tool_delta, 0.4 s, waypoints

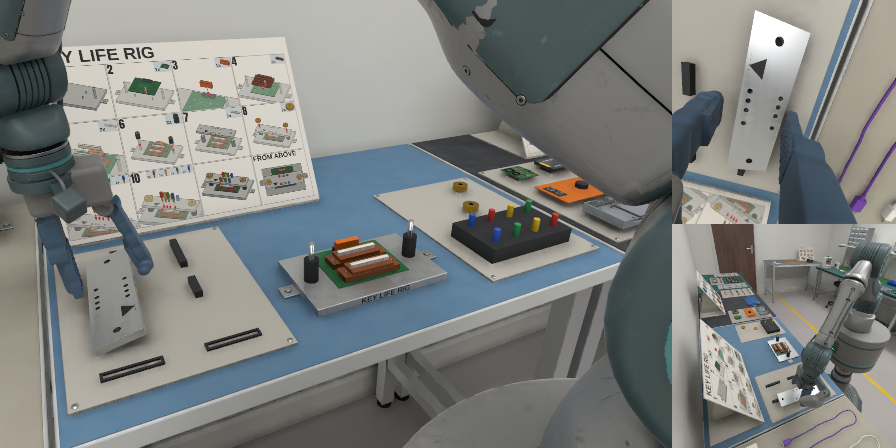R -296 356 530, 6 100 4, -90 7 -42, 64. Base. Camera 396, 1 45 89, 100 -2 0

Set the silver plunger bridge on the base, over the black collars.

R500500524 B500500500
